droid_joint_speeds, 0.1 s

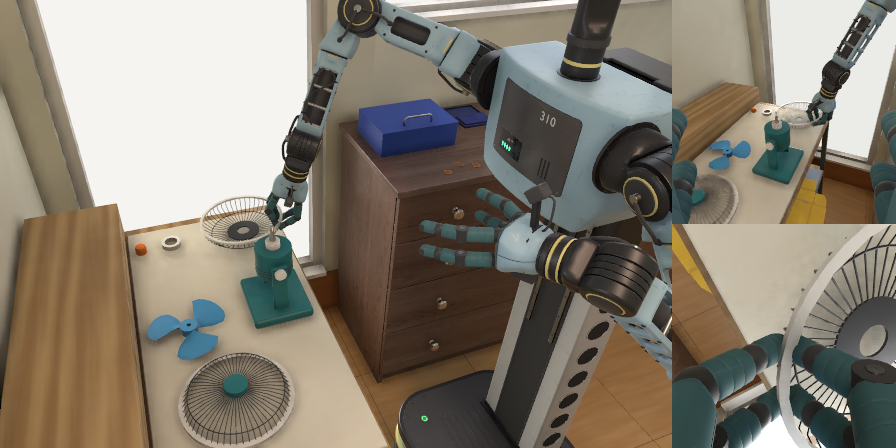R joints -60 138 5 101 78 -20 83, 468 -401 75, 26 -11 -96, 89 -36 28, 0, tips 19 -4 129, 19 6 131, -19 6 131, -19 -3 129. L joints -13 36 30 144 -70 68 -128, 361 157 425, 39 -91 -15, -92 -39 -4, 112, tips 19 66 131, 19 -66 131, -19 -66 131, -19 66 131. Torso joints 765. Base. Camera 763 682 883, -31 -75 -59, -93 37 2

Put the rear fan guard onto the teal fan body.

[0.30, -0.30, 0.12, 0.14, 0.14, -0.38, -0.36, 1.00, 0.000, 0.028, -0.034, 0.000, -0.030, -0.060, 0.000, -0.029, -0.060, 0.000, 0.034, -0.055, -0.01, -0.01, -0.02, -0.02, -0.01, 0.00, -0.02, 0.00, 0.000, 0.000, 0.000, 0.000, 0.000, 0.000, 0.000, 0.000, 0.000, 0.000, 0.000, 0.000, 0.005, 0.000, 0.000, 0.00]
